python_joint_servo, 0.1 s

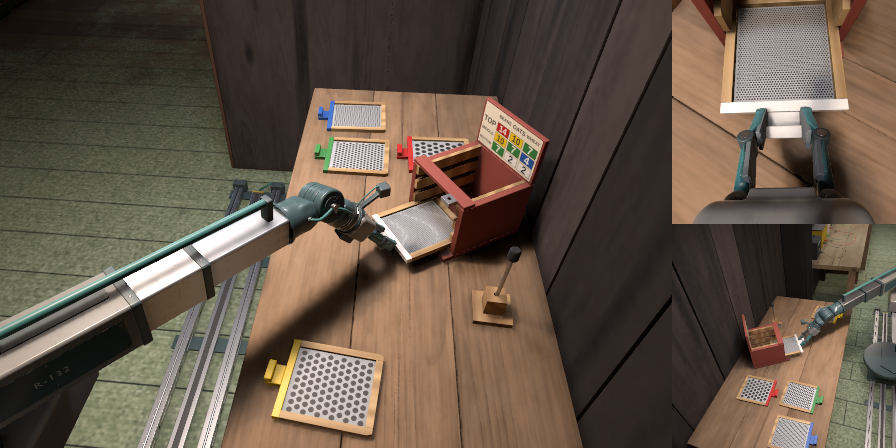R joints -49 85 98 150 -16 -45 24, 639 616 48, 57 36 -74, 53 -85 0, 39. Torso joints 649. Base. Camera 618 -175 868, -8 71 -70, 99 10 -1
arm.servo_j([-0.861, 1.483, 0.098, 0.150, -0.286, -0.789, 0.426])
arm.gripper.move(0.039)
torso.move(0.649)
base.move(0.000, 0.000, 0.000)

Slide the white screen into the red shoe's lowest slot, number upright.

arm.servo_j([-0.841, 1.488, 0.122, 0.173, -0.271, -0.780, 0.400])
arm.gripper.move(0.000)
